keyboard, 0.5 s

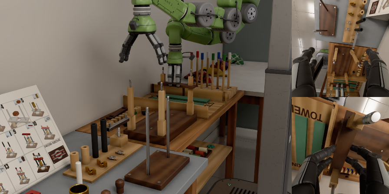R 128 365 1580, 0 100 0, -20 0 -98, 33, tips 19 -17 146, 18 32 146, -18 19 146, -18 -30 146. L -14 193 1209, 0 100 0, -92 0 39, 126, tips 18 74 147, 18 -74 147, -18 -74 147, -18 74 147. Base. Camera 1301, 0 26 96, 100 2 0

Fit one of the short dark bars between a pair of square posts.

R> f58 x15
